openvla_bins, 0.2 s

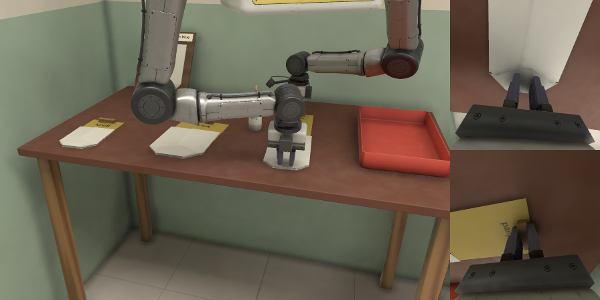R 252 -135 1438, 1 90 43, 24 -42 88, 13. L 165 22 1096, 5 80 60, 98 9 -20, 20. Base. Camera 516, 0 -90 -43

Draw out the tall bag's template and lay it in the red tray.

134 119 147 128 128 128 0 124 137 109 128 128 128 53 128 128 128
